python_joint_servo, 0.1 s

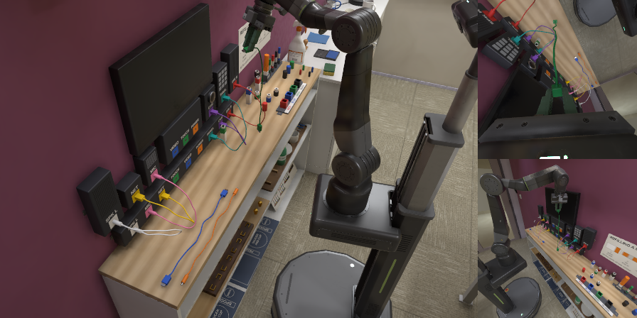R joints 33 20 53 25 102 -76, 481 -237 494, 28 31 -91, -76 65 -1, 19. Torso joints 523. Base. Camera 202 1004 1113, 18 -72 -67, -97 -25 0
arm.servo_j([0.581, 0.348, 0.921, 0.440, 1.781, -1.329])
arm.gripper.move(0.019)
torso.move(0.523)
base.move(0.000, 0.000, 0.000)

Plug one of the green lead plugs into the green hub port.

arm.servo_j([0.574, 0.342, 0.988, 0.434, 1.723, -1.348])
arm.gripper.move(0.000)
base.move(0.000, 0.000, -0.001)
